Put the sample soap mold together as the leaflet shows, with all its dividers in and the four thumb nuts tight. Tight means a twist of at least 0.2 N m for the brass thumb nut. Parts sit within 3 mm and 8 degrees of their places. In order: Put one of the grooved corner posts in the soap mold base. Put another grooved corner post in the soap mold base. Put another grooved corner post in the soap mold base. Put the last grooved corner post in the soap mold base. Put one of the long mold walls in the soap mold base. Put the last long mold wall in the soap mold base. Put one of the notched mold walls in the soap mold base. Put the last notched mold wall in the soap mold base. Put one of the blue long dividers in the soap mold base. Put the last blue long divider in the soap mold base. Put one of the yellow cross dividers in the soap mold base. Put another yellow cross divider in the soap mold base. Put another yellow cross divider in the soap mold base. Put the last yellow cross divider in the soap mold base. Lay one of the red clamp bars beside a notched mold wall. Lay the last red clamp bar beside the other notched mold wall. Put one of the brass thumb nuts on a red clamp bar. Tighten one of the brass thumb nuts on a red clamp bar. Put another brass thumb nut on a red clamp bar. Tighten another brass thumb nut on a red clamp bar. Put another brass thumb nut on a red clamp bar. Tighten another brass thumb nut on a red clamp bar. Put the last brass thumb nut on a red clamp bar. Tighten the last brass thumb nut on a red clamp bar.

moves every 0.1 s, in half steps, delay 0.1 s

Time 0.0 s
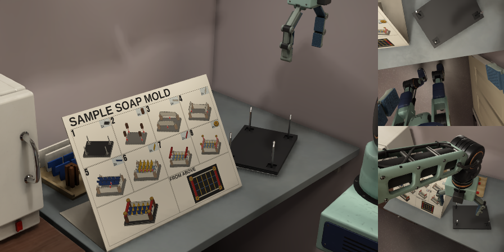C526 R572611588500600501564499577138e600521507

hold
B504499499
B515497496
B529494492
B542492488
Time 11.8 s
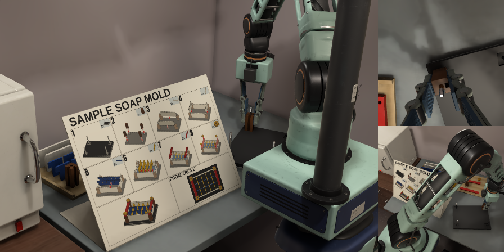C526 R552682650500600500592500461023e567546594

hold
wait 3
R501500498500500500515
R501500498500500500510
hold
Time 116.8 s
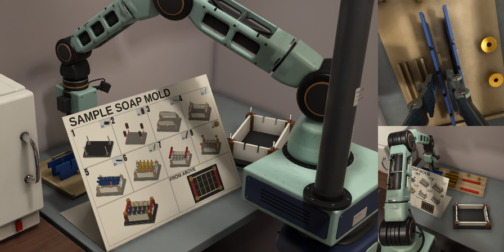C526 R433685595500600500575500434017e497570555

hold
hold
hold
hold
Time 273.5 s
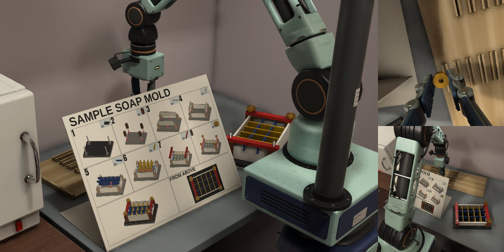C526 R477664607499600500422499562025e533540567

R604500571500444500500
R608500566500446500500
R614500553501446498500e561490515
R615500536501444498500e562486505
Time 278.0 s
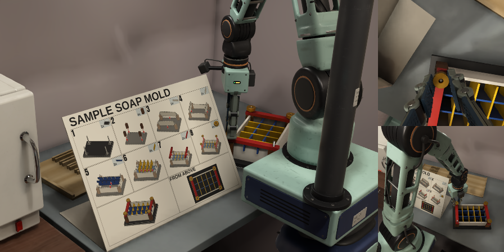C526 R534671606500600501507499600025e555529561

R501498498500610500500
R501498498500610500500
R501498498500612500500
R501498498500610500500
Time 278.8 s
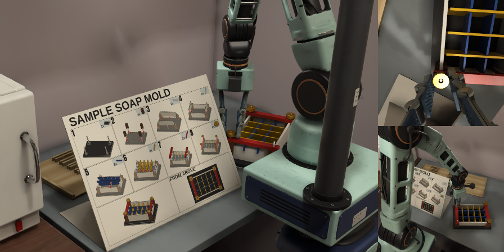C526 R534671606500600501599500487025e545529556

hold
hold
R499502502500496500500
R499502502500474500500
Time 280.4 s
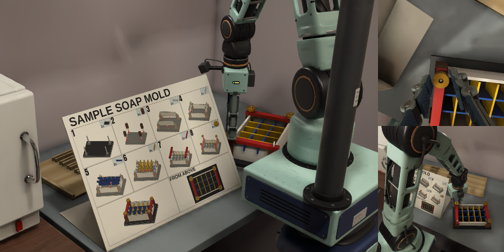C526 R534671606500600501491499600033e556529561

R502500501500396500500
R500500500498398499500
R500500500498400499500
R500500500500414500500
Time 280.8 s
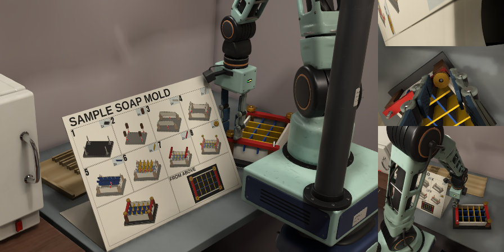C526 R534671606500600501422500562033e561529564

R500500500502434501488
R500500500500462500500
R500500500
hold
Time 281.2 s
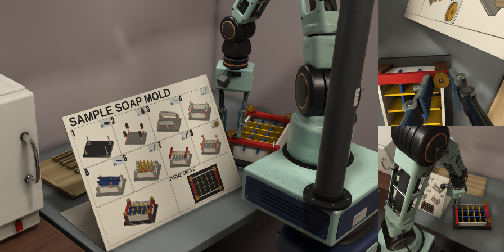C526 R534671606500600501401500517026e564529566

R500500500499502502493
hold
R500500500500500500500
hold
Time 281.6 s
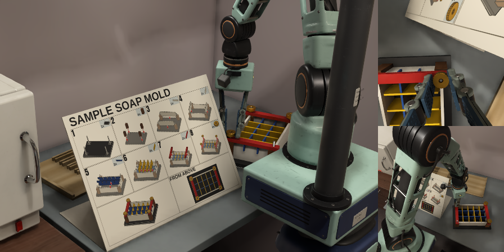C526 R534671606500600500401500516025e565530566

hold
R501500498500528500500
R501500498500556500500
R501500498500580500500
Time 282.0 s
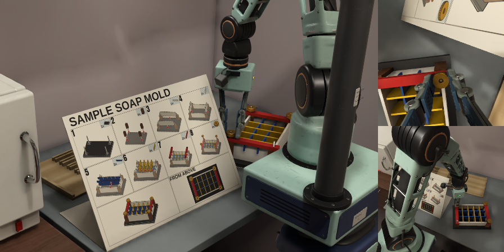C526 R534671606500600500405500530025e564529565

R500500500500596500500
R500500500500602500500
R500500500500604500500
R501500498500604500500
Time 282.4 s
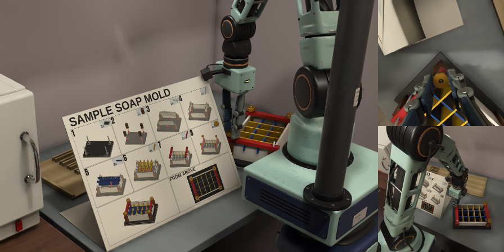C526 R534671606500600500449500586025e560529563

R501500498501602498500
R501500498501604498500
R500500500500606500500
R500500500500606500500
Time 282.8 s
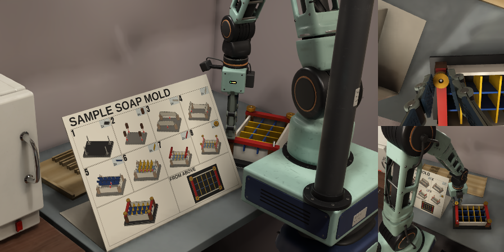C526 R534671606500600500527500596025e555529561

R500500500500604500500
R501500498500604500500
R501500498500602500500
R500500500500604500500
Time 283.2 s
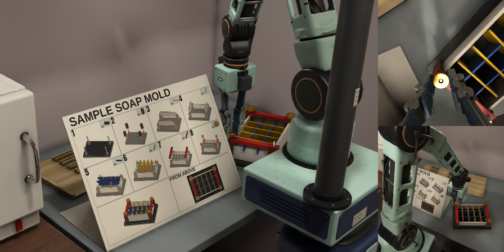C526 R534672606500600500587500549025e550529559

R500500500500602500500e469504486
R500500500500586500500
R500500500500566500514
R500500500500536500508
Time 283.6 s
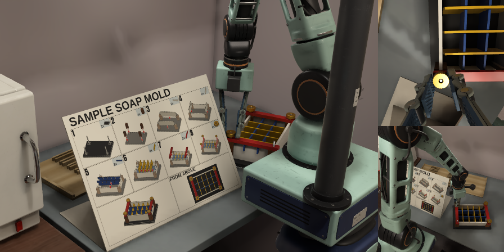C526 R534672606500600500598500480025e544530556

hold
hold
R500500500500496500500
R500500500500474500500
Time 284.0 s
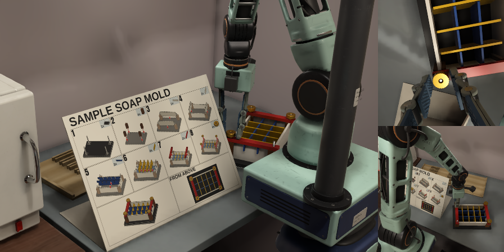C526 R534672606500600500596500471033e543530556

R500500500500446500500
R502500501500420500500
R500500500500404500500
R500500500500398500500
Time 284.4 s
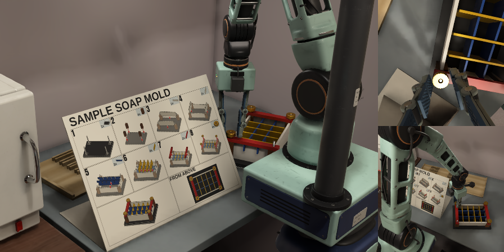C526 R534672606500600500599500517033e546530557

R500500500500396500500
R500500500500394500500
R500500500500394500500
R500500500500396500500
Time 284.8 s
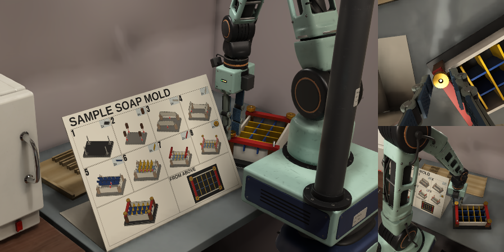C526 R534672606500600501556500583033e551529559

R500500500500398500500
R500500500500398500500
R500500500500396500500
R500500500500396500500
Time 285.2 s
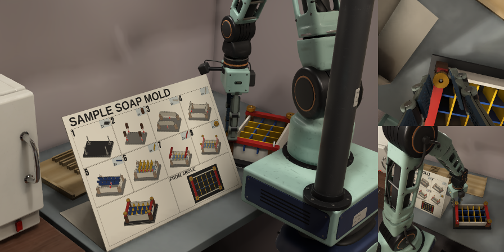C526 R534672606500600501481499598033e556529562

R500500500500396500500
R501500498500396500500
R501500498500398500500
R500500500500412500500
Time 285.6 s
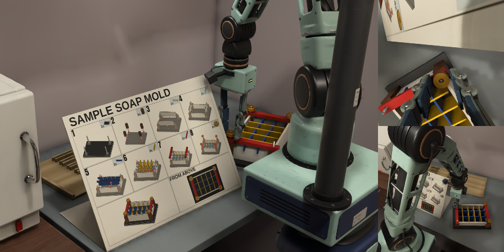C526 R534672606500600501416500555033e561529564

R499500502500434500488
R500500500500464500500
R500500500500488500500
hold
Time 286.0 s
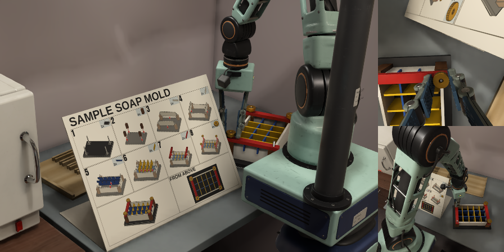C526 R534672606500600501401500516026e565530566

R500500500500500500492
hold
hold
R500500500500502500504
hold
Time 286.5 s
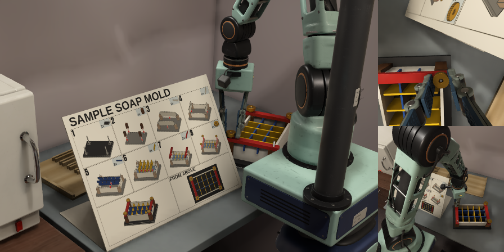C526 R534672606500600501401500516025e565530566

hold
hold
hold
hold
hold
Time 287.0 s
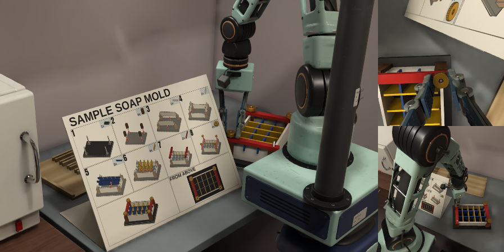C526 R534672606500600501401500517025e565530566

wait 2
R500500500500526500500
R500500500500556500500
R500500500500580500500
R500500500500596500500
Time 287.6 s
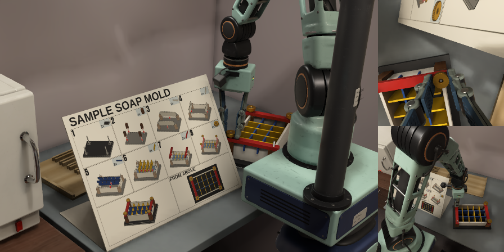C526 R534672606500600501407500537025e563529565

R500500500500602500500
R500500500500604500500
R500500500500604500500
R500500500500604500500
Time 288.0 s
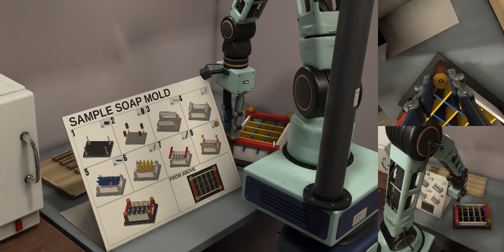C526 R534672606500600501458499591025e559529563

R500500500500604500500
R500500500500606500500
R500500500500604500500
R500500500500602500500
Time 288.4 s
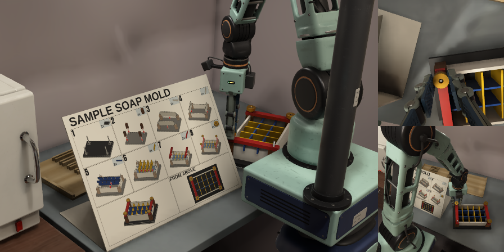C526 R534672606500600501536499593025e554529561

R500500500500604500500
R500500500500606500500
R500500500500602500500e469502486
R500500500500600500500
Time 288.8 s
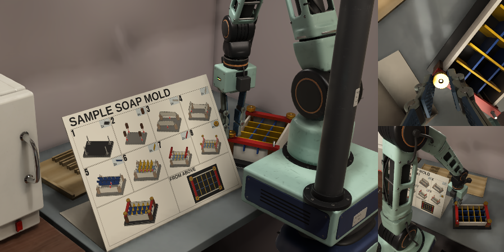C526 R534672606500600501592500539025e549529558

R500500500500586500500
R500500500500566500514
R500500500500536500508
R500500500500512500500
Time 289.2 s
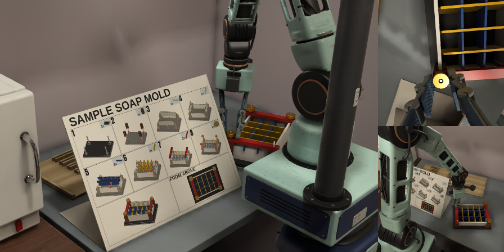C526 R534672606500600501597500475025e544530556

hold
R500498500500494500500
R500500500500472500500
R500500500500446500500
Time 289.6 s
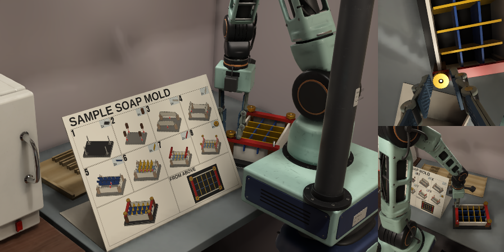C526 R534672606500600501596500471033e543530556

R502500501500422500500
R500500500500404500500
R501500498500396500500
R500500500500396500500
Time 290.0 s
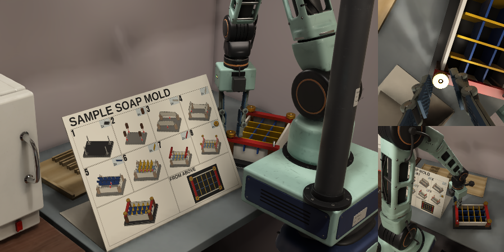C526 R534672606500600501596500526033e547529558

R500500500500398500500
R500500500500396500500
R500500500500396500500
R500500500500396500500
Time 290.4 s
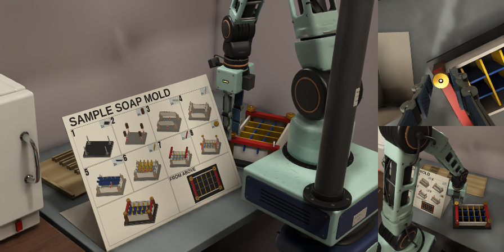C526 R534672606500600501548500588033e553529560

R500500500500398500500
R500500500500396500500
R500500500500396500500
R500500500500396500500
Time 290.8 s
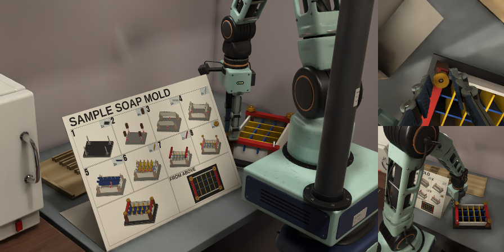C526 R534672606500600501470499596033e558529562

R500500500500396500500
R500500500500400500500
R500500500500414500500
R500500500500434500488
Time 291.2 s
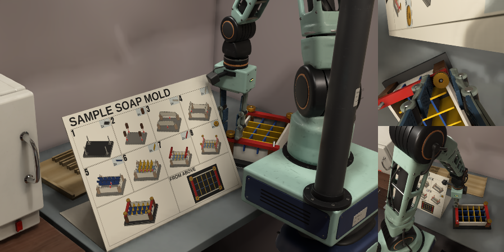C526 R534672606500600501411500546033e563529565

R500500500500464500500
hold
hold
R501500498500500500492
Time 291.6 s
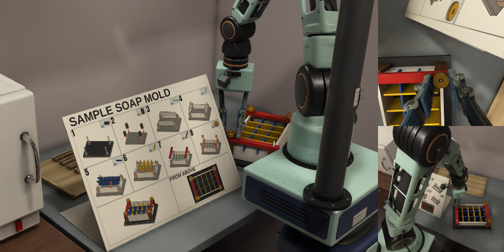C526 R534672606500600501401500516026e565530566

hold
hold
hold
R501500498500528500500
R501500498500556500500
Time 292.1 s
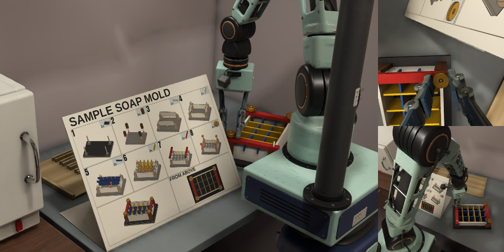C526 R534672606500600501401500516025e565530566

R501500498500580500500
R501500498500598500500
R501500498500604500500
R501500498500604500500
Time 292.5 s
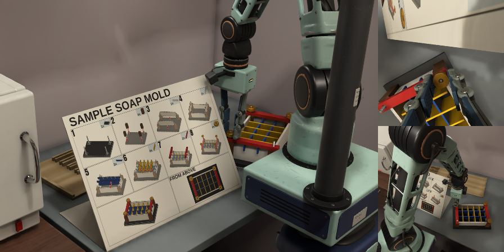C526 R534672606500600501426499567025e561529564

R501500498500606500500
R500500500500606500500
R500500500500606500500
R500500500500604500500
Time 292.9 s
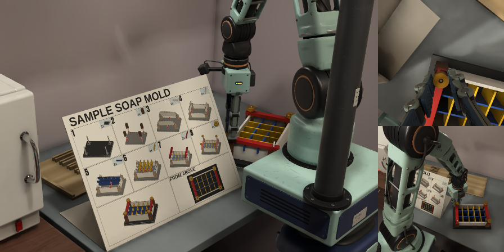C526 R534672606500600501497499600025e556529562

R500500500500602500500
R500500500500604500500
R500500500500604500500e472502489
R500500500500602500500
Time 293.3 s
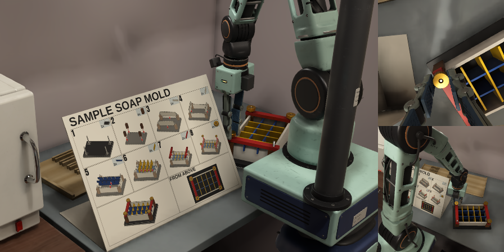C526 R534672606500600501570499572025e551529559

R500500500500604500500
R500500500500602500500
R500500500500586500500
R500500500500564500515
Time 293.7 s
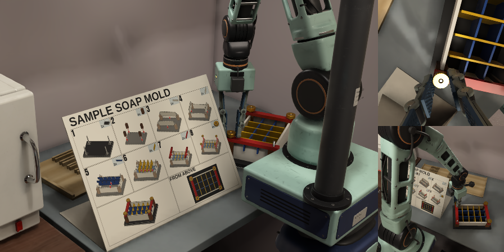C526 R534672606500600500600500501025e545530557

R500500500500536500507
R500500500500512500500
hold
R500500500500496500500
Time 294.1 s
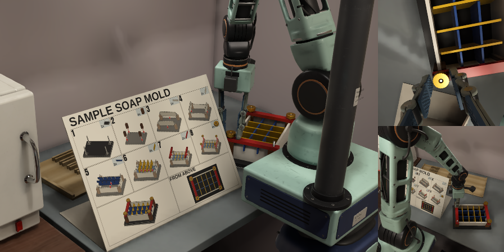C526 R534672606500600500595500470033e543530556

R500500500500472500500
R500500500500446500500
R502500501500422500500
R502500501500404500500
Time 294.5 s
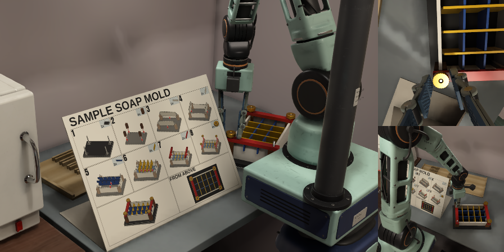C526 R534672606500600500600500490033e545530557

R500500500500396500500
R498500499500396500500
R500500500500396500500
R500500500500396500500
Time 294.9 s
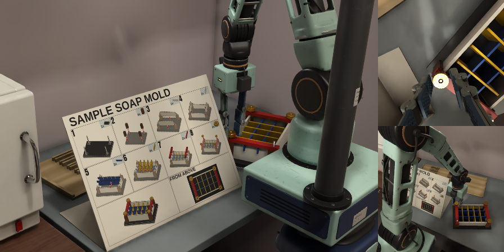C526 R534672606500600501578499562033e550529559

R500500500500396500500
R500500500500396500500
R500500500500396500500
R500500500498396499500
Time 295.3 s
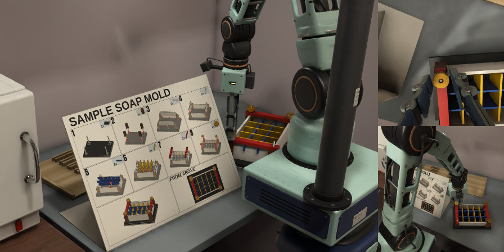C526 R534672606500600501510499599033e555529561

R500500500498396499500e516502508
R500500500500396500500
R501500498500396500500
R501500498500400500500
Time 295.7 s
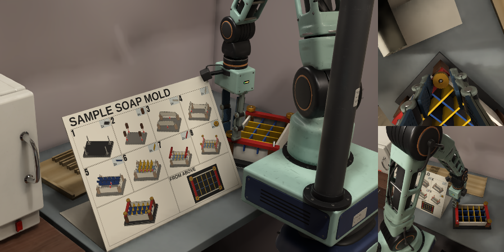C526 R534672606500600501435500576033e559529563

R500500500499414502500
R500500500499434502488
R500500500500464500500
hold
